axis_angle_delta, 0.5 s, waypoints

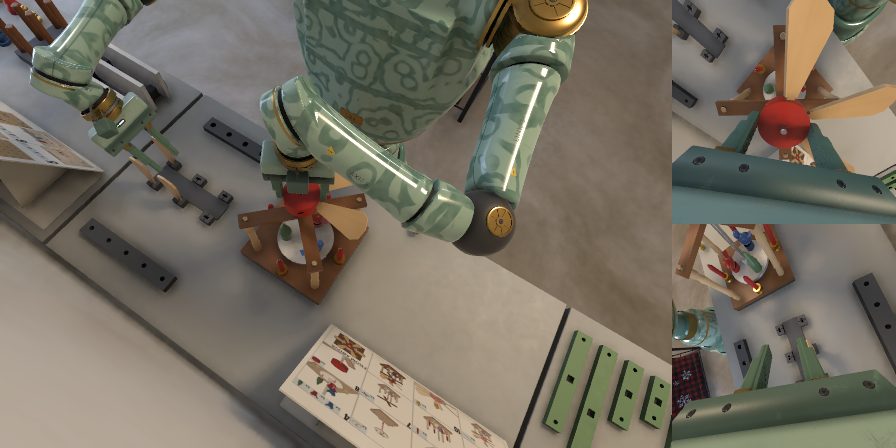R 463 -259 190, -11 50 -86, 97 -15 -21, 36. L 399 41 258, -1 -1 -100, -51 86 -1, 67. Base. Camera 642 237 832, -36 -18 -92, -54 84 5

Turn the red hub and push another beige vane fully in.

right position: 1.9 -3.0 -5.0; rotation: -0.70 -0.53 0.48 20.3
left position: 0.1 0.0 0.0; rotation: -0.18 -0.17 -0.97 0.5; gripper: 5.7
base: 0.0 0.0 0.0
